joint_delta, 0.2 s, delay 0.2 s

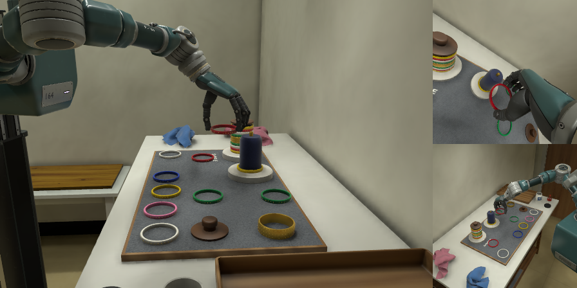R joints 107 29 -105 103 66 -67 74, 584 5 160, 1 -1 -100, 99 14 1, 66, tips 15 7 125, 21 88 125, 4 87 125, -12 83 122, -27 85 109. Torso joints 642. Camera 760 -872 361, -21 94 -27, 98 22 0

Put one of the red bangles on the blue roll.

R465462532361590604225485t501510500i500493500m500497500r500500500l500501500
